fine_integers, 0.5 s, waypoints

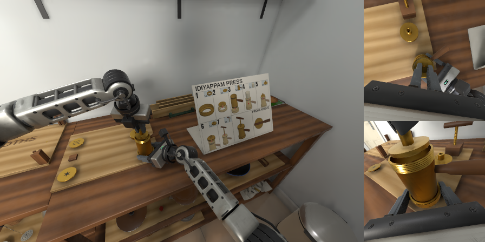R 483 216 28, 31 86 -41, 94 -34 0, 69. L 486 219 148, 30 2 -95, 6 -100 0, 13. Base. Camera 126 12 480, 79 11 -61, 14 -99 0
48280,21558,2776,-18143,-12695,-11769,6936,48550,21931,14756,-30939,-901,-4696,1303,0,0,0

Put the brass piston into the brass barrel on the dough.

48274,21550,2789,-18149,-12693,-11767,5909,48561,21957,10984,-30941,-899,-4697,0,-19,4,2
